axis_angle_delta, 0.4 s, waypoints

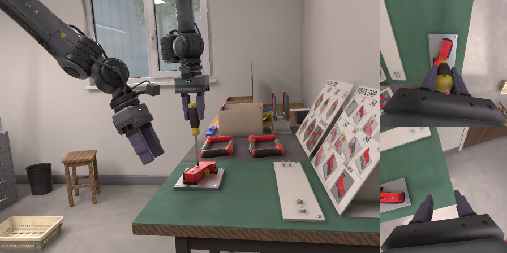R 210 -299 157, 41 7 -91, 17 -99 0, 52. L 201 -42 210, 1 2 -100, -100 -9 -1, 33. Base. Camera 633 -927 350, -45 88 -17, 90 44 -6

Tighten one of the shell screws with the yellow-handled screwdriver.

right position: 0.0 0.0 0.0; rotation: -0.36 0.56 -0.75 0.1
left position: 0.0 0.3 -0.1; rotation: 0.00 0.00 -1.00 49.4; gripper: 0.0
base: 0.0 0.0 0.0
